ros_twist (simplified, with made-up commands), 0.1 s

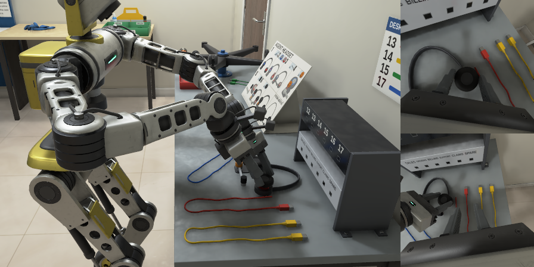R 524 -247 149, 55 15 -82, 26 -96 0, 30. L 568 -134 47, 49 -31 -82, -53 -85 1, 54. Base. Camera 434 -986 616, -5 89 -46, 100 7 1

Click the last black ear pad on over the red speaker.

right_twist: {linear: {x: 0.000, y: 0.000, z: 0.000}, angular: {x: 0.00, y: 0.00, z: 0.00}}
right_gripper: {position: 0.030}
left_twist: {linear: {x: 0.001, y: 0.001, z: -0.031}, angular: {x: 0.00, y: 0.00, z: 0.00}}
left_gripper: {position: 0.045}
cmd_vel: {linear: {x: 0.000, y: 0.000}, angular: {z: 0.00}}
